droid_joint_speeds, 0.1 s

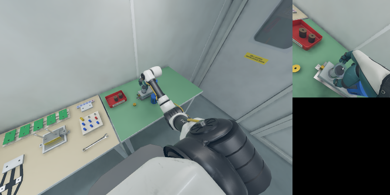R joints 27 23 84 27 -74 -5, 570 -371 118, 0 3 -100, 100 6 1, 59, tips 15 10 125, 24 84 126, 6 84 126, -10 41 66, -22 40 59. Torso joints 453. Base. Head -34 50. Camera 56 -48 701, 53 -36 -77, -56 -83 0

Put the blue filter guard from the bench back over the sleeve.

[0.03, 0.03, 0.06, 0.02, -0.08, 0.03, 0.37, 0.000, -0.025, 0.000, 0.000, 0.026, 0.000, 0.000, 0.026, 0.000, 0.000, 0.000, 0.000, 0.000, 0.000, 0.000, 0.000, 0.000, 0.000, 0.00, 0.00, 0.00]
